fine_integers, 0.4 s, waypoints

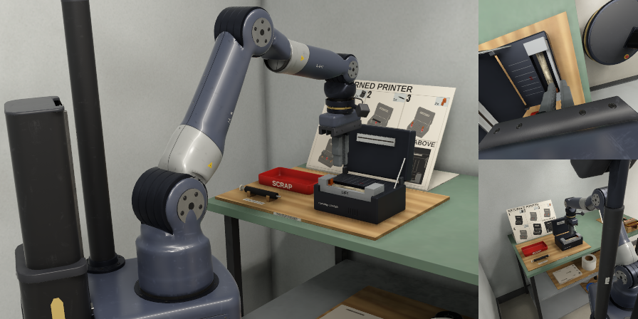R 538 250 154, -1 0 -100, -88 -47 0, 11. Base. Camera -187 -1214 608, 29 92 -26, 95 -32 -5
53763,24961,15442,-26900,16210,114,1146,0,0,0

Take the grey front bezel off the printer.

54825,24253,8231,-26977,16098,109,1146,-5,-2,0
